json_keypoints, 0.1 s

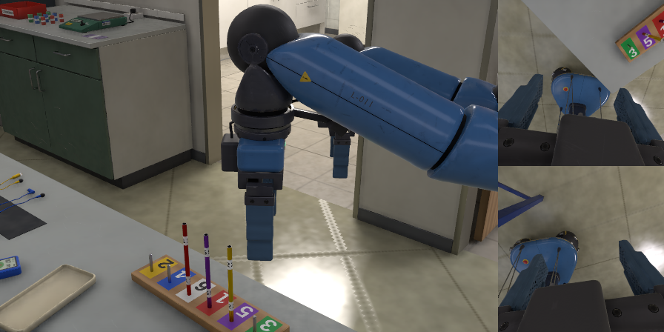R 503 -393 192, 0 0 -100, 0 -100 0, 94. L 631 97 318, 0 0 -100, 0 -100 0, 94. Base. Camera 597 698 669, 8 -91 -41, -100 -8 -1
{"right": {"points": [502.7, -393.1, 311.6, 502.7, -336.1, 191.6, 502.7, -450.1, 191.6]}, "left": {"points": [631.2, 96.6, 438.2, 631.3, 39.6, 318.2, 631.3, 153.6, 318.2]}, "base": [0.0, 0.0, 0.000]}

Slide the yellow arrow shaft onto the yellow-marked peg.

{"right": {"points": [503.0, -393.2, 311.3, 503.0, -336.2, 191.2, 503.0, -450.2, 191.3]}, "left": {"points": [631.5, 96.6, 437.8, 631.6, 39.5, 317.8, 631.6, 153.5, 317.8]}}
